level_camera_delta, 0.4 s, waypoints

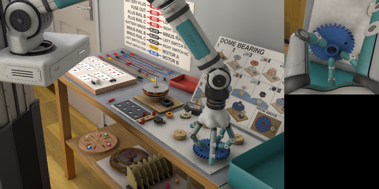R 234 647 984, 0 100 0, 99 0 13, 46, tips 0 -31 133, 113 -37 129, 18 25 133, -18 25 133, -112 -37 130. Base. Camera 682, 0 42 91, 100 0 0

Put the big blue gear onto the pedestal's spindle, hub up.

R499511500500501500489t500503500i500500500m496493500r504494500l500501500 B499501500
